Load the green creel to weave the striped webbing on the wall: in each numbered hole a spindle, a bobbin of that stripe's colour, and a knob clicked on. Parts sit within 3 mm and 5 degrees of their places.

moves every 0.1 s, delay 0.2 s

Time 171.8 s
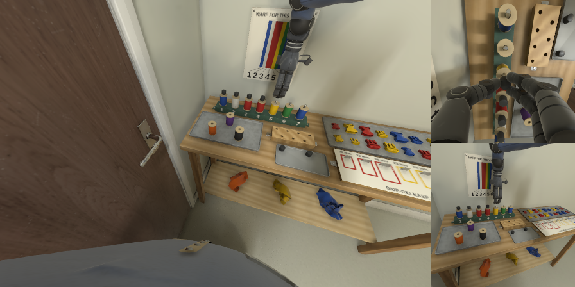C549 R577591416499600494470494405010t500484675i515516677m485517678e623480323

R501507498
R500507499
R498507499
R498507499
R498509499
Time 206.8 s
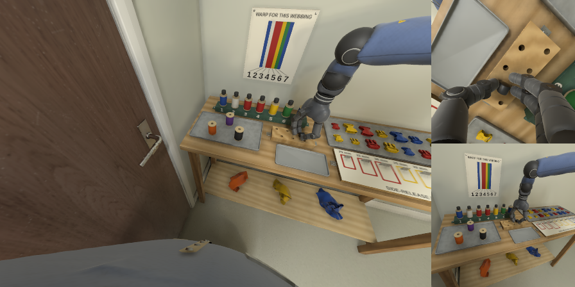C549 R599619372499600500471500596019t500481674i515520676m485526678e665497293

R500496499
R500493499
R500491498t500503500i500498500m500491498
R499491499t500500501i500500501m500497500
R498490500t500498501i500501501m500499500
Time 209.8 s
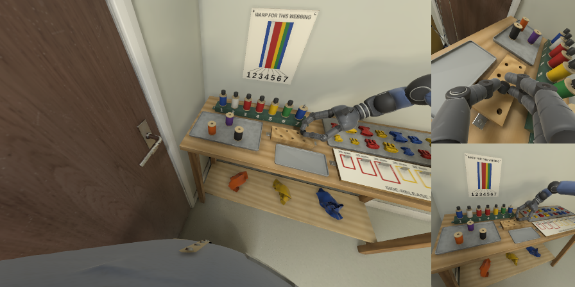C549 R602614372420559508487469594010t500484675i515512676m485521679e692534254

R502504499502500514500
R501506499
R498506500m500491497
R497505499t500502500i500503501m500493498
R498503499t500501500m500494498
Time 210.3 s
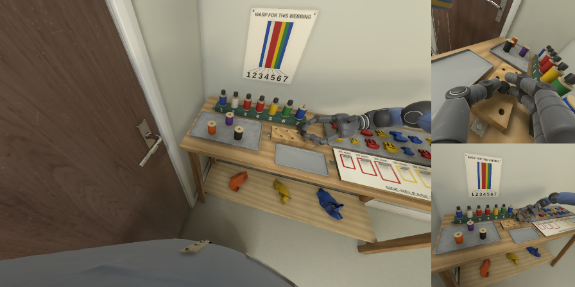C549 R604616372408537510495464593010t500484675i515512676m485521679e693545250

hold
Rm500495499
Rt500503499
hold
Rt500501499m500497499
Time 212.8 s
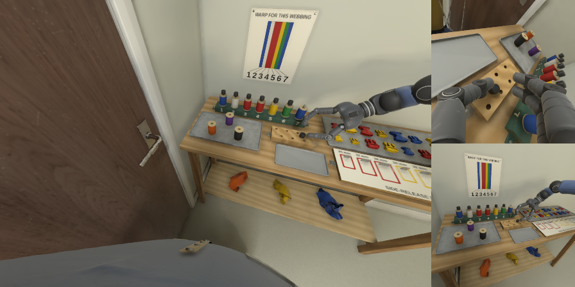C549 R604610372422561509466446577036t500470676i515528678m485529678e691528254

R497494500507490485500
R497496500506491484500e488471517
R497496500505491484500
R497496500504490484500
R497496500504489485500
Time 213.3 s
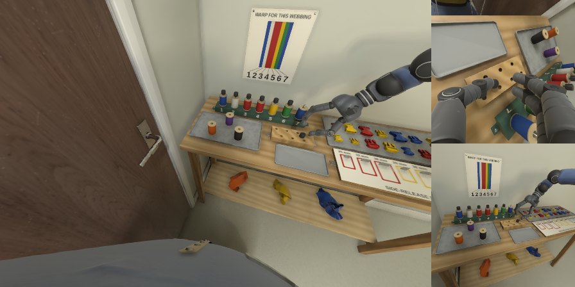C549 R603608372440580507441450563036t500470676i515528678m485529678e687515260

R498497500504489485500
R498498499503489485500
R497498499503489485500
R497499500502488485500e485487523
R497500500502487486500
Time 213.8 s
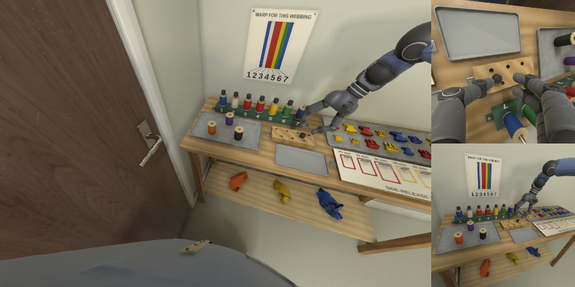C549 R604607372463593504418465546036t500470676i515528678m485529678e679501270

R497501500501487486500
R497500500501487487500
R497500500501487488500
R498501499500487489500
R498502499500487490500
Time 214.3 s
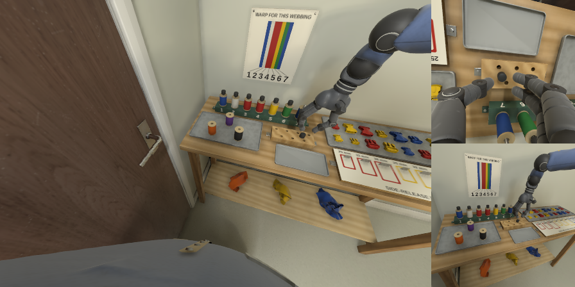C549 R604608372486599501404486524036t500470676i515528678m485529678e670492281

R498501500500490494500
R499499500500495497500
hold
hold
R498499499
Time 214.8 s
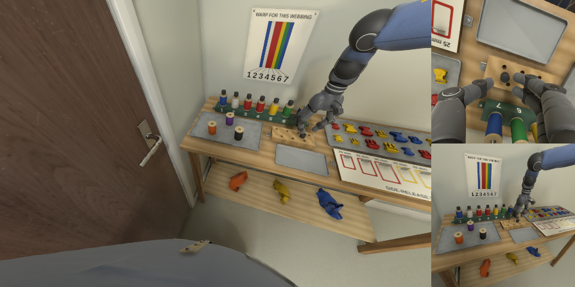C549 R604609373500600500400500505036t500470676i515528678m485529678e663487288

hold
hold
R498499499
hold
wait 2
R498505500t500504500i500496500m500496500
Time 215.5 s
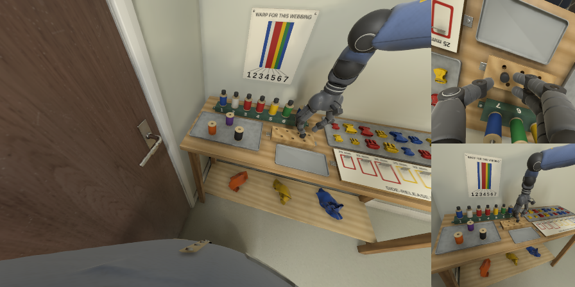C549 R604609372500600500400500505036t500470676i515528678m485529678e663487289

R497511501
R498514501t500504500i500496500m500496500
R499512500t500504500i500496500m500496500
R499510499t500504500i500496500m500496500
R499508499t500504500i500496500m500496500
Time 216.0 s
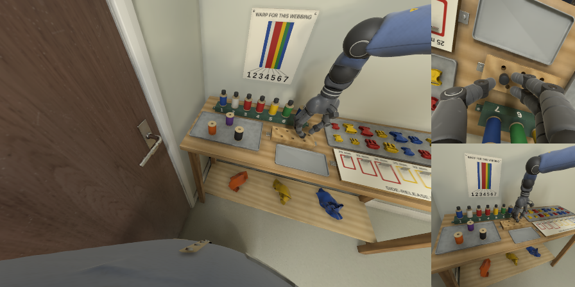C549 R603614373500600500400500505028t500474676i515524678m485525678e663489290

R499506499t500504500i500496500m500496500
R499504500t500504500i500496500m500496500
Rt500504500i500496500m500496500
Rt500504500i500496500m500496500
Rt500501500i500501500m500499500
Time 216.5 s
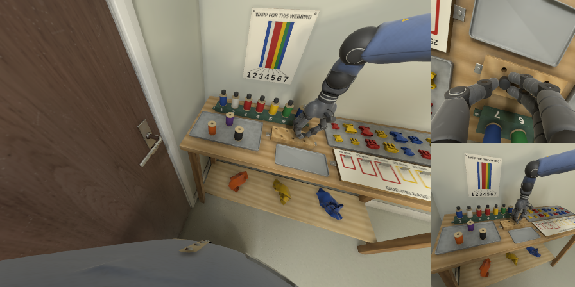C549 R604619373500600500400500505016t500480676i515519678m485519678e663492292

R498496499t500510496i500493497m500493497
R499486501500498500500t500520490i500485493m500485493e497492498
R500474504500495500500t500527486i500478491m500479491
R500471509499489500500t500525487
R501475513499484500500
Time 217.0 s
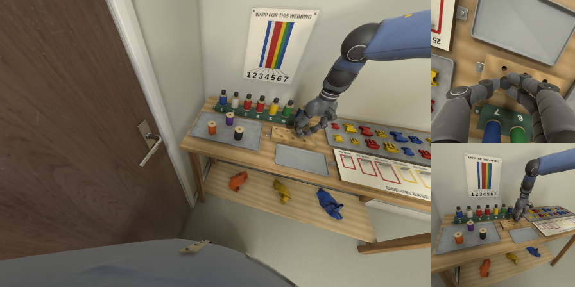C549 R604615374500600500400500503011t500484675i515517677m485517677e663490291

R502480516499481501500
R502483517499481501500t500524488
R502485516499481500500e487490509
R501485516500481500500e486489509
R501486516500481501500e486490509
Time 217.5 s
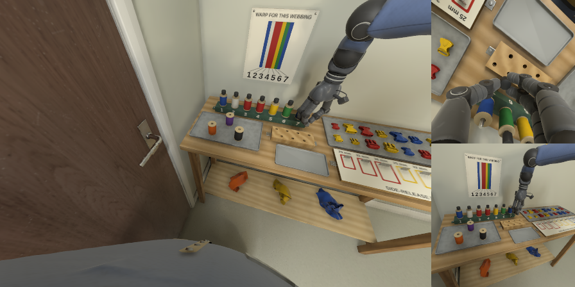C549 R605604381499600498404498473010t500484675i515517677m485516677e658484292

R502487516499481501500
R502487516499481500500
R502488516500481500500
R501488516500481500500
R502488515500481500500
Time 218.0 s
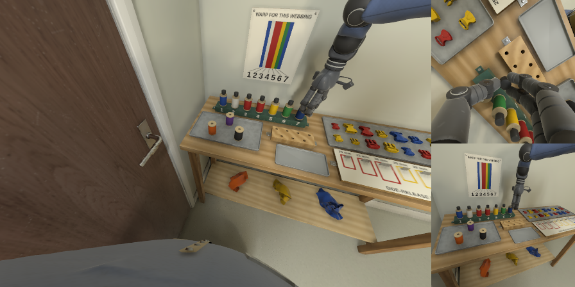C549 R607597390499600495420496441010t500484675i515517677m485516677e650477297

R501489516500481500500
R502490516499481501500e487500514
R502490516499481501500e491506515
R502492516500481500500e490505514
R501496515500481500500
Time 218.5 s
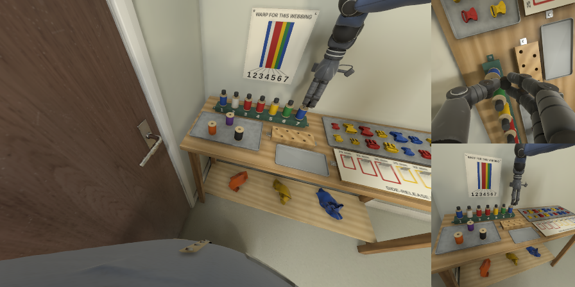C549 R608592399499600494445494416010t500484675i515517677m485516677e643474303

R500498513500483500500
R500499507500490500500
R499499502
hold
hold
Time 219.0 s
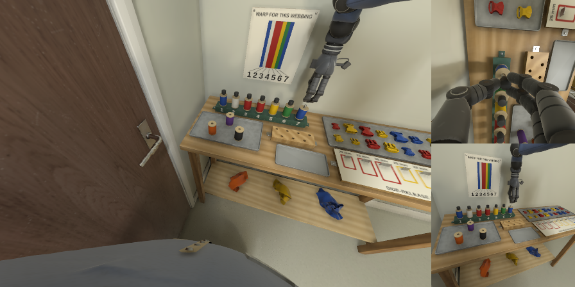C549 R610591405500600493470493405010t500484675i515517677m485516677e637474308

hold
hold
R499503500500500498500
R499507500501500497500i500479490
R499508500
R499507499
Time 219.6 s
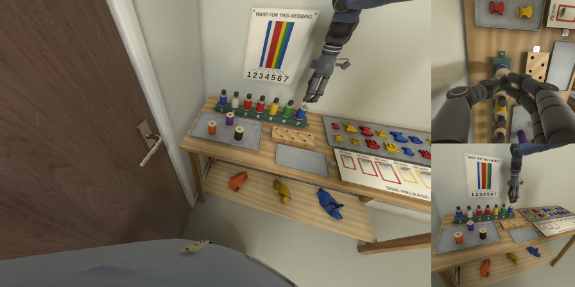C549 R609592405501600493469494405010t500484675i515517677m485516677e637474308

R499507499
R499507499
R499509499
R498511499
R498512499
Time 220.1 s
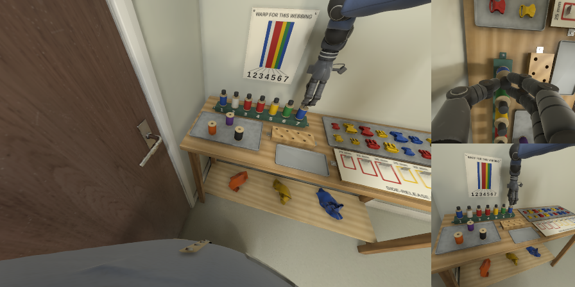C549 R610597406503600494469495405010t500484675i515517677m485516677e638476310

R499514499e505515507
R499514499i500480492e506516506
R499512499e504513505
R499506499e505511503
R498498499e504507501
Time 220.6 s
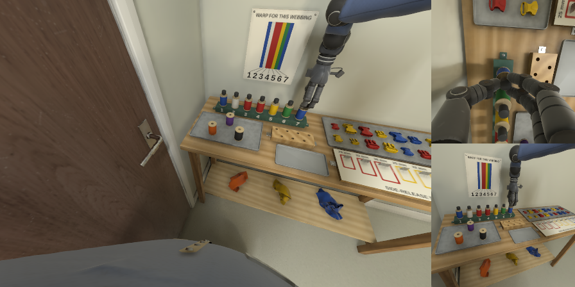C549 R610599406503600494469495405009t500484674i515517676m485516676e640480311

R498492499
R498488498
R498487497
hold
hold
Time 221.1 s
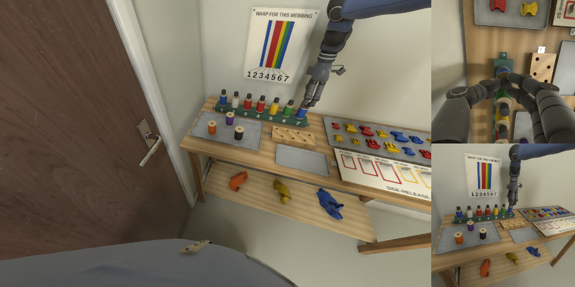C549 R610597406503600494469495405010t500484675i515517677m485516677e640480310

hold
hold
hold
R499498499
R500497500
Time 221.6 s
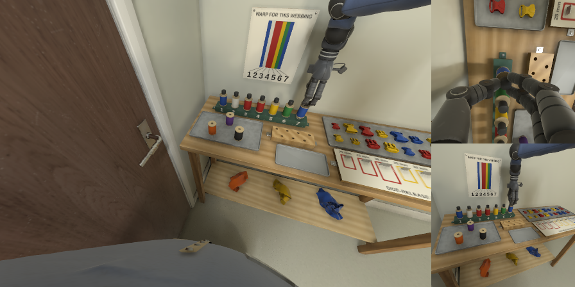C549 R610596405503600494469495405010t500484675i515517677m485516677e640479309

hold
R499498499
hold
hold
R499504499t500518492i500484494m500485494
R498509499t500506497i500495498m500495498
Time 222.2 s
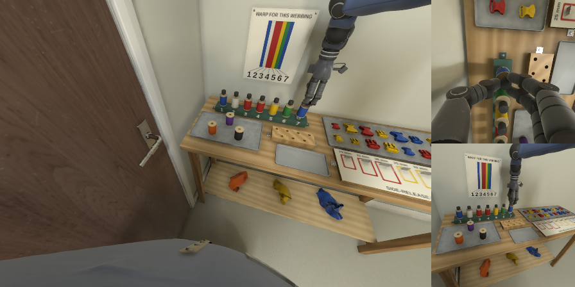C549 R610595405503600494469495405010t500484675i515517677m485516677e640479309

Rt500499500i500501500m500501500
R499500500t500498500i500502500m500502500
Rt500497500i500503500m500503500
R499494499t500497500i500504500m500504500
R498482498t500486500i500513500m500514500
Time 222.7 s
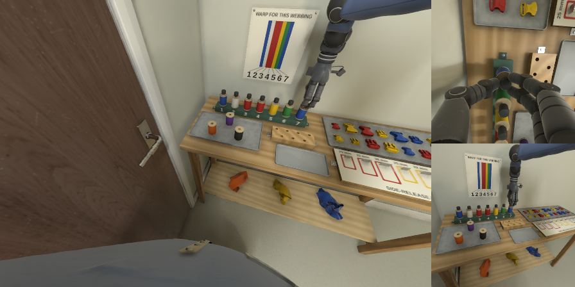C549 R610598406503600494469495405015t500481675i515519678m485519677e640481310

R498468497t500485501i500514500m500515500
R496456493i500510500m500511500
R495450488m500505501e493475486
R492452479t500498501e496474481
R490457472e496471476
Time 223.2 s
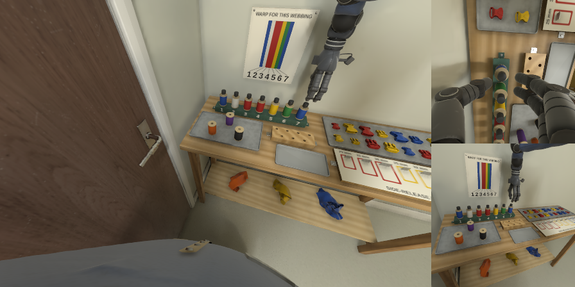C549 R609584403503600494469495405044t500466676i515533678m485533677e639475307

R489470468e496472475
R489481470e500480479
R492492481
R496498493
hold
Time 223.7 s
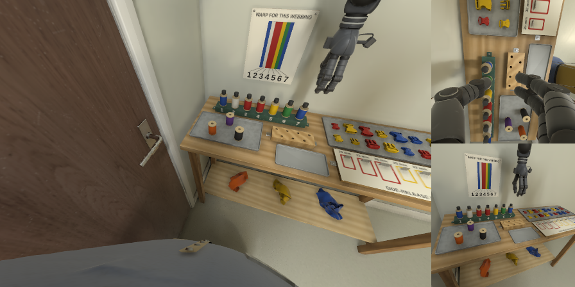C549 R605568390503600494469496405046t500465677i515533678m485534678e639460293

R499499500
hold
hold
hold
hold
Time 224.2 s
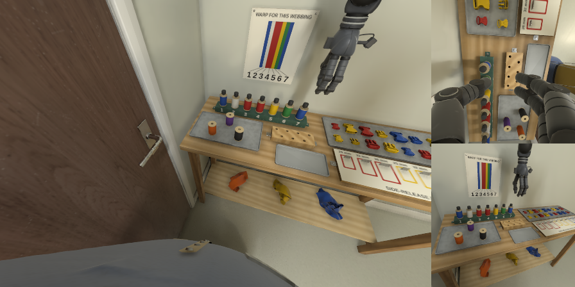C549 R605568389503600494469495405046t500465677i515533678m485534678e639460292

hold
hold
hold
hold
hold
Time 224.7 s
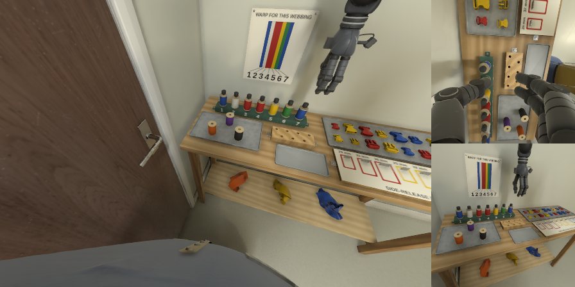C549 R605568389503600494469495405046t500465677i515533678m485534678e639460292

hold
hold
hold
hold
hold
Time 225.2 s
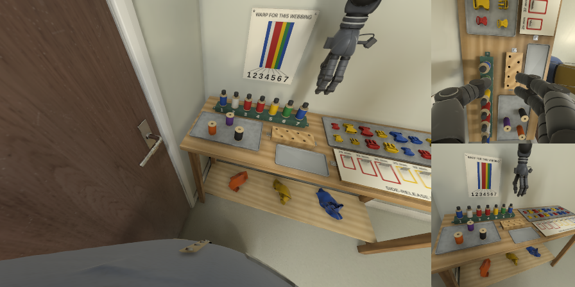C549 R605568389503600494469495405046t500465677i515533678m485534678e639460292

done
